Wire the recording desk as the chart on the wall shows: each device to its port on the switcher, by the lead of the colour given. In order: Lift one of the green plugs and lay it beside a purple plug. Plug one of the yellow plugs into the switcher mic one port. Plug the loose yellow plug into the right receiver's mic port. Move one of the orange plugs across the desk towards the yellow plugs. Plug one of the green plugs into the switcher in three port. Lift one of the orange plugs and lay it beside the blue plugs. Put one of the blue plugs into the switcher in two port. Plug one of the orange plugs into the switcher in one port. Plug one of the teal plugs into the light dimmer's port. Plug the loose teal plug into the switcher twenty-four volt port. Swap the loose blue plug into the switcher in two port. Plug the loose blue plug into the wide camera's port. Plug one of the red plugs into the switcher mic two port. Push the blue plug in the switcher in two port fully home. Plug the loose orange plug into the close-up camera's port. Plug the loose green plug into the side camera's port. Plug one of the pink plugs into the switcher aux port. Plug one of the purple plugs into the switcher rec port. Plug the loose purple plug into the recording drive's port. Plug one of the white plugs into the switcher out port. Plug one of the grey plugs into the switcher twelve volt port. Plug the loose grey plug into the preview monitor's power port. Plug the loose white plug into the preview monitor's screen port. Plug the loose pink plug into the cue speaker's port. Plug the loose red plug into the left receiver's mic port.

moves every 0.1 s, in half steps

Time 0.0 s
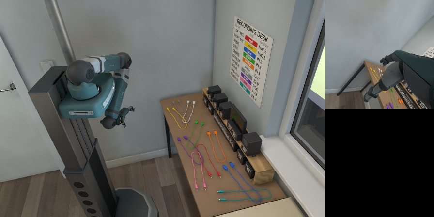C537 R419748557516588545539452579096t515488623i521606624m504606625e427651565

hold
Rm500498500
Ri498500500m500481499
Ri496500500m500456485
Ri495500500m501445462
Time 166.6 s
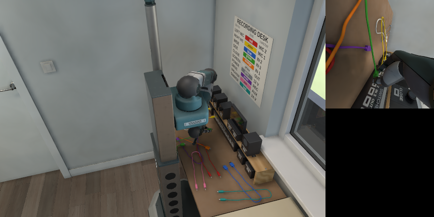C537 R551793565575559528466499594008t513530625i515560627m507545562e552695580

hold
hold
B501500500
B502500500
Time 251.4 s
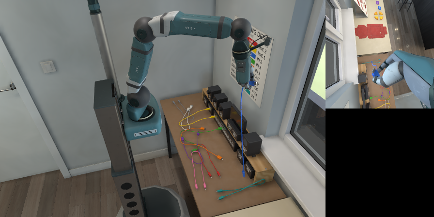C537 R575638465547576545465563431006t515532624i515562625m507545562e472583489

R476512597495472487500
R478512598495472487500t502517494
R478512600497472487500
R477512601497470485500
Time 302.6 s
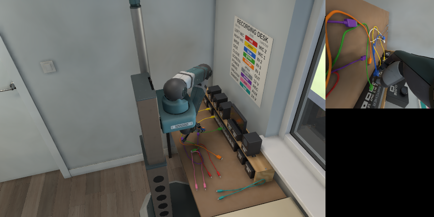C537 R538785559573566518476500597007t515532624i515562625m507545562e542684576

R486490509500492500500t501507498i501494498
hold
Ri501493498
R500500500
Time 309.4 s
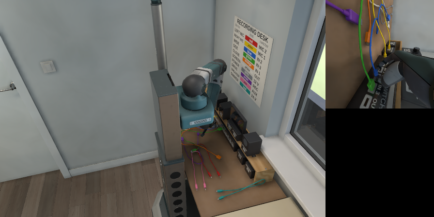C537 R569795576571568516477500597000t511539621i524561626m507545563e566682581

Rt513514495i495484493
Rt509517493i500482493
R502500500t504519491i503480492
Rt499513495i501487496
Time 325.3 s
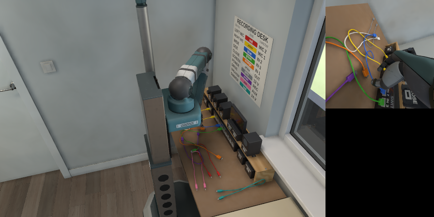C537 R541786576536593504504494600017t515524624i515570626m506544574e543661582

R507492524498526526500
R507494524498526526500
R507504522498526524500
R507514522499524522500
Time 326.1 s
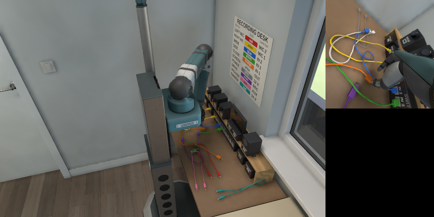C537 R542792582514599496528500596017t515524624i515570626m506544574e544656581

hold
hold
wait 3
R513514497500506500500t500503500i500496499
R526528494500510500500t501505499i501493498m500500497
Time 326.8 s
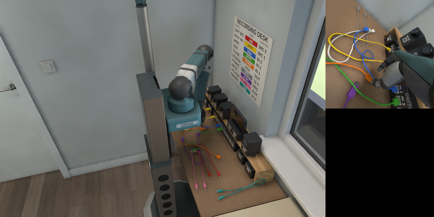C537 R544794581513599496530500595015t515526624i515568625m506544574e545657581

R530534493500510500500t500502500i500497500m500499500
R524534495500508500500t500504499i500496499m500500498
R513530497i500498500m500500497
R504526499t500498501i500502501m500500502
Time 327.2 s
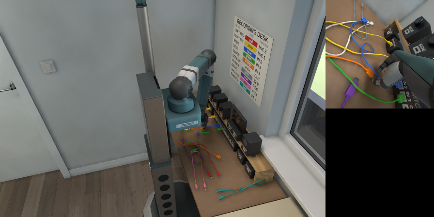C537 R548801580513599495535500594009t515530623i516563624m506544571e549664579

R491516502500496500500m500500502
R482508506500494500500t500497501
R476502507500492500500m500500501
R476500507500492500500
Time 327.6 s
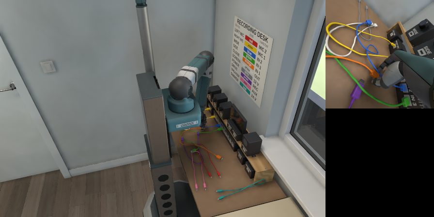C537 R544802582513599496530500595014t515526625i516567626m506543574e546666581

R487502503
R498506500
hold
hold
Rt500506500i500494500
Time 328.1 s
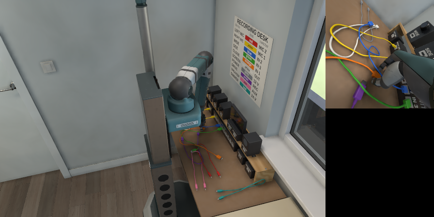C537 R543803582513599496529500596014t515526624i516567626m506543574e545667581

hold
Ri500493500
Rt500505500i501492499
Rt500503499i501494498
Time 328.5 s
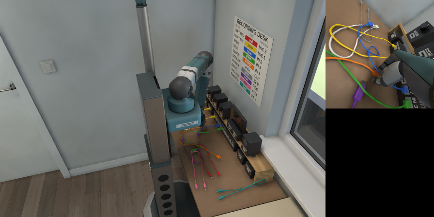C537 R543803582514599496529500596007t515531625i515563627m506543574e545667581

Rt500506498i501492497m500500498
Rm500500497
R500502498t500507498i501492498m500500497
Rm500500497
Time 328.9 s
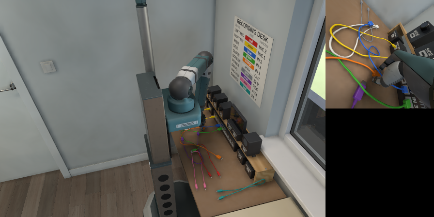C537 R543803582513599496529500596007t515531624i515562626m507543571e545667581

Rm500500497
hold
Rm500500497
R500502498497490493500
R499504498497478485500
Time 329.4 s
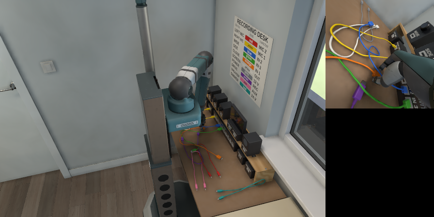C537 R543803582515599496527500596007t515531624i515562626m507544567e545667581

R496504499496474481500
R496504499496472481500
R496504501496472481500
R496504501497472479500
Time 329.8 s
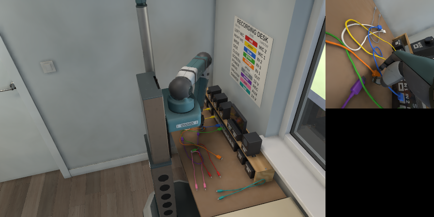C537 R543803582530595498508499600007t515531624i515562626m507543567e543669582

R495506503499472477500
R495506503501474478500
R495506503501476478500
R495506503502476476500
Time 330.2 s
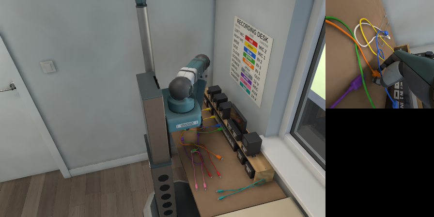C537 R543803583545589505489500599007t515531624i515561626m507543567e541673583

R495506503504476474500
R493506503506476475500
R494506501506478473500
R496506501506478473500
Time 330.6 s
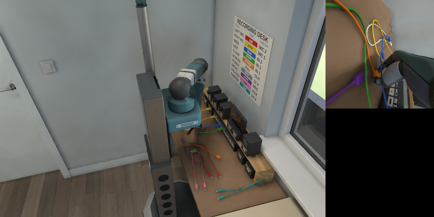C537 R543803584558579517472499596007t515531624i515561626m507543567e538680584

R496506501508480473500
R496506501510482474500
R496504499506488483500
hold
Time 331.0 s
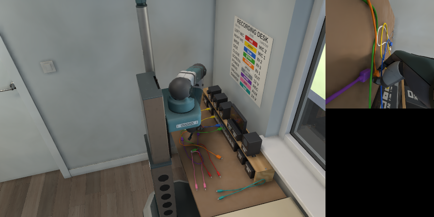C537 R542804584568567529461500592007t515531624i515561626m507543567e536687583

hold
hold
hold
Rt502512497i502488497m500501500
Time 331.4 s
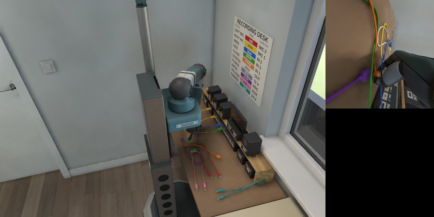C537 R542804584568567529460500592007t515531624i515561626m507543567e535687583

Rt502518495i503482494m500501499
Rt502520494i503480493m500501498
Rm500500497
Rm500501497
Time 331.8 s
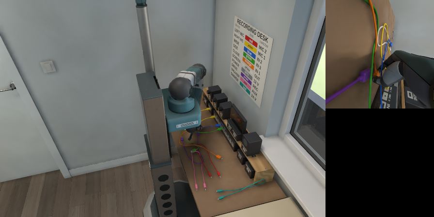C537 R542804584568567529460500592006t515532624i515561626m507544565e535687583

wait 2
Rt502518494i503482493m500500501
Rt501508497i501492497m500499504
Rt501498499i500503499m499498508
Rt501494500i500507500m499499509
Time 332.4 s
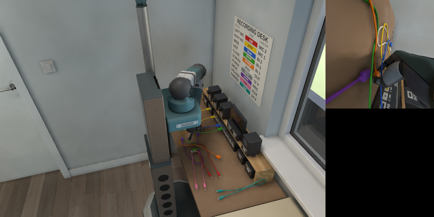C537 R542804584568567529460500592007t515531624i515562625m507544567e535687583

Ri500507500
Rt501495500i500506500m500500503
Rt500496500i499505500m500500502
hold
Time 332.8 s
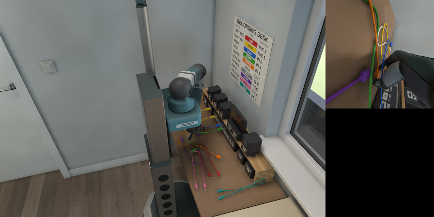C537 R542804584568567529460500592016t515525624i515569625m506544574e535687583

Rt501500500i500502500
R497500497t501506499i501495499m500500499
R495500497500498500500t501512498i501488498m500500497
Rt501513497i501487497
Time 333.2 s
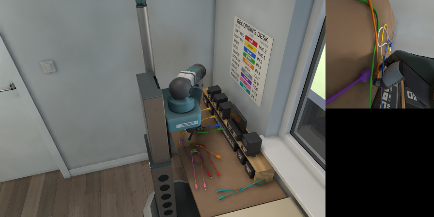C537 R541804584568567530460500592010t515529623i516565624m506544573e535688583

Rt500504499i500496499m500500497
Rt500501500i500500501m500500497
Rt500503500i500497500m500500497
Rt501505499i501495499m500500497
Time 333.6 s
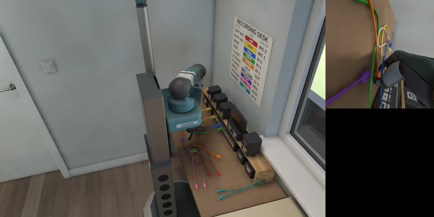C537 R541804584568567530460500591008t515531623i515564625m506544569e535688583

Rt501506499m500500497
Ri501494499m500500497
Rm500500497
Rm500500497
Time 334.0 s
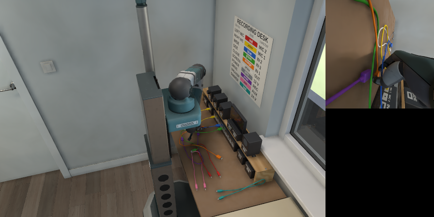C537 R541804584568567530460500591007t515532623i516563625m506544565e535688583

Rt501506499m500501498
hold
hold
R500474500t501508498i501492498m500501499
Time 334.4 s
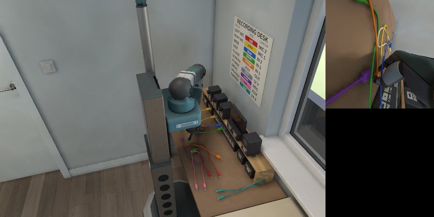C537 R541804584568567530460500591007t515532624i516563625m506545563e535688583

R506448499500502500500t501510497i501490497
R535442500502510499500t501507498i501493498
R566456501503518497500t500509498i501491498
R582484503503522497500t501511497i502490497
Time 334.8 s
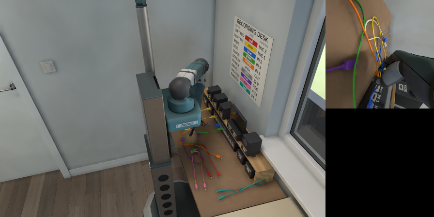C537 R548793584570566526466500594007t516532624i516563625m506545562e541678582

R580508502500522498500t501512497i502488497
R563516504500516498500t501513496i502487496
R544512506500510498500
R524506504t501513496i501486496
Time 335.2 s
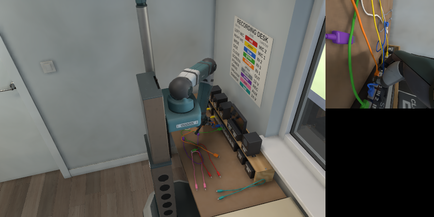C537 R561795584574565518477499597006t515533624i516563625m506545562e550677578

R508502502500502500500t502514496
Ri502486495
R500500500t502515496i503485495
hold
